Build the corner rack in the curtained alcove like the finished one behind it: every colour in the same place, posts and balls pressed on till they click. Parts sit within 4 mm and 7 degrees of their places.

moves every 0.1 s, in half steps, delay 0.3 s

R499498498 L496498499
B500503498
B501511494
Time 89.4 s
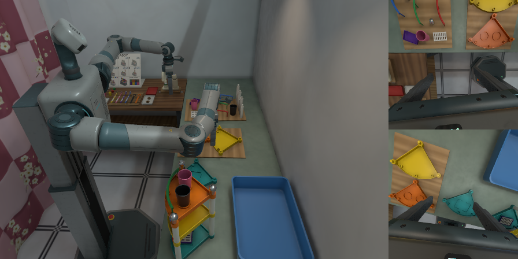C536 R513705508500600500509500400128e489646427 L452696628500600500510500400128e369624646

B503522488
B505534482
R498500506 L496502505 B506543477
B507551473
B507556470
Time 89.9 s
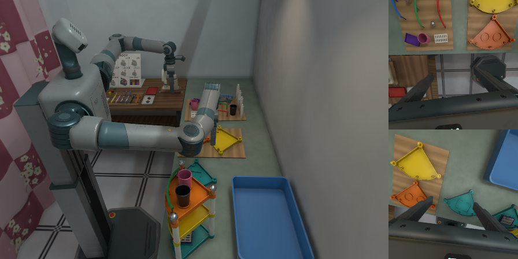C536 R514705510500600500507500400128e488646429 L455695630500600500507500400128e371624650

B508559469
B508559468
B508557469
B507553471
B507546475
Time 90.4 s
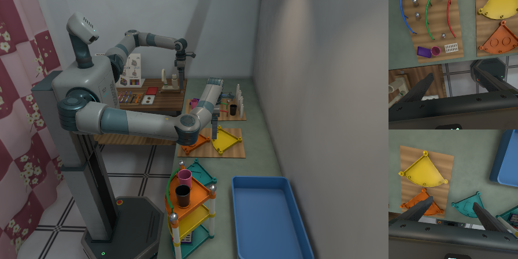C536 R518705523500600500497500400128e484646443 L472696649500600500497500400128e390624674

B505538479
B504528485
B502518491
hold
hold
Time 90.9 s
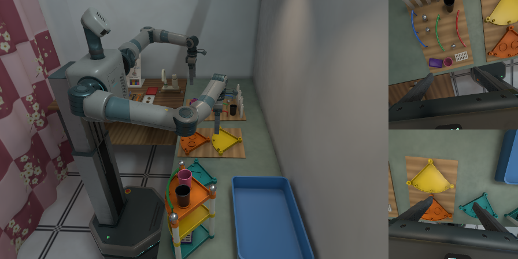C536 R524705533500600500488500401128e482646457 L489696662499600500488499401128e411625696

hold
hold
hold
hold
hold
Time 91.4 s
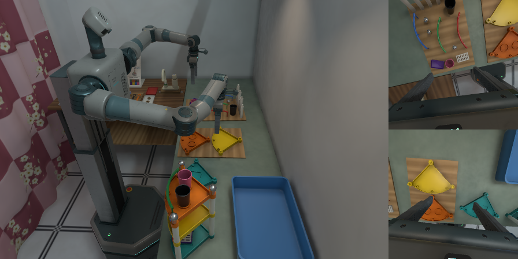C536 R524705533500600500487500401128e482646459 L491695663500600500487500401128e414624700

hold
hold
hold
hold
hold
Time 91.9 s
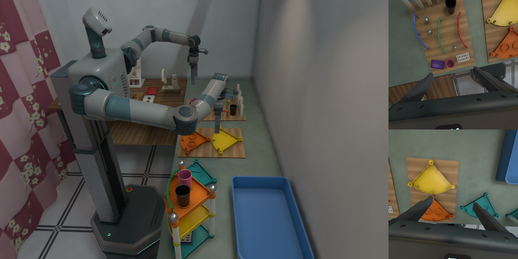C536 R524705534500600500487500401128e482646460 L491696664500600500487500401128e414624700

hold
R497504497 L496504499
R497518497e501520504 L494516498e502532501
R497536497e501538504 L494536498e502552501
R499556498e500556506 L496554499e502566501
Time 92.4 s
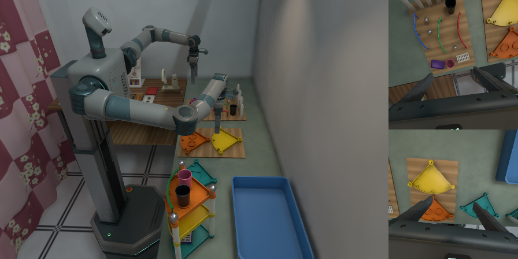C536 R524705533500600500487500401128e482646460 L491696664500600500487500401128e414624700

R498562499e500560506 L496562499e504568499
R498560499e500560506 L496560499e504568499
R496558499e501560504 L496558499e504568499
R497556497e501560504 L496556499e502570501
R497550497e501556504 L496550499e502572501
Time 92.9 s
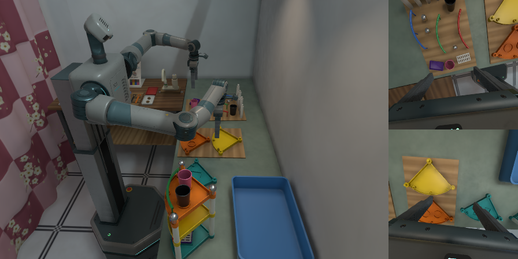C536 R524714533500600500487500401128e482653460 L491704663500600500487500401128e414631700

R499536498e503546505 L496536499e502564501
Re503526505 Le503546503
R498506499
hold
hold
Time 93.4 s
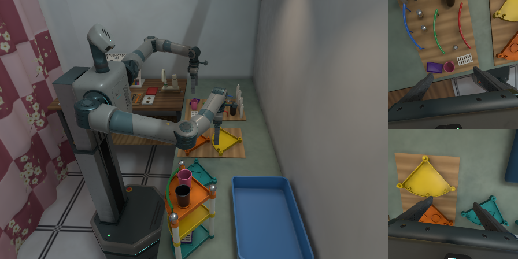C536 R524724533500600500487500401128e482665460 L491715663500600500487500401128e414642700

hold
hold
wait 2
L498500501500504500500
L499500502501510498500
L505502504501516498500
